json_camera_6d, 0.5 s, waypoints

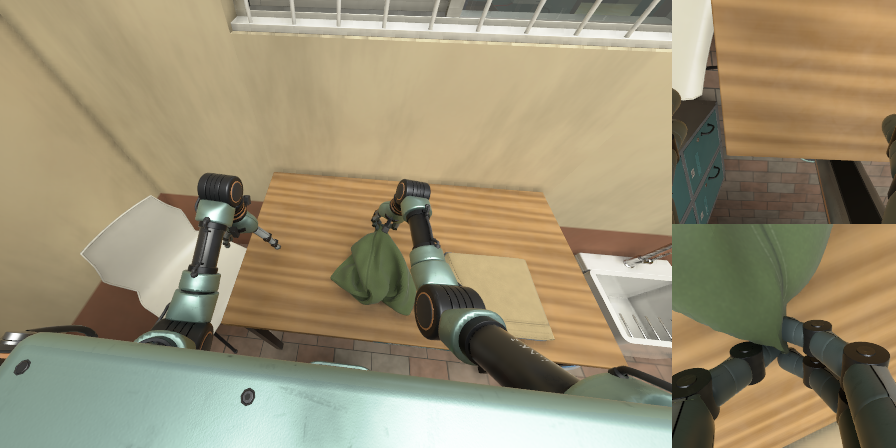R 156 3 860, -20 36 91, -89 -46 -2, 0, tips 0 -10 146, 12 3 147, -12 3 147. L -249 58 723, 0 56 83, 99 9 -6, 126, tips 0 75 145, 12 -74 147, -12 -74 147. Base. Camera 831, 0 -56 -83
{"right": {"position": [0.156, 0.003, 0.860], "rotation": [-0.413, 0.811, -0.415, -0.887, -0.461, -0.016], "gripper": 0.000, "thumb": [0.000, -0.010, 0.146], "index": [0.012, 0.003, 0.147], "middle": [-0.012, 0.003, 0.147]}, "left": {"position": [-0.249, 0.058, 0.723], "rotation": [0.104, -0.823, 0.559, 0.995, 0.085, -0.059], "gripper": 0.126, "thumb": [0.000, 0.075, 0.145], "index": [0.012, -0.074, 0.147], "middle": [-0.012, -0.074, 0.147]}, "base": [0.000, 0.000, 0.000]}

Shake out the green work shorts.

{"right": {"position": [0.160, -0.019, 0.824], "rotation": [-0.383, 0.846, -0.372, -0.899, -0.433, -0.059], "gripper": 0.000, "thumb": [0.000, 0.014, 0.132], "index": [0.012, -0.017, 0.137], "middle": [-0.012, -0.017, 0.137]}, "left": {"position": [-0.249, 0.058, 0.722], "rotation": [0.104, -0.823, 0.558, 0.995, 0.085, -0.059], "gripper": 0.126, "thumb": [0.000, 0.075, 0.145], "index": [0.012, -0.074, 0.147], "middle": [-0.012, -0.074, 0.147]}, "base": [0.000, 0.000, 0.000]}
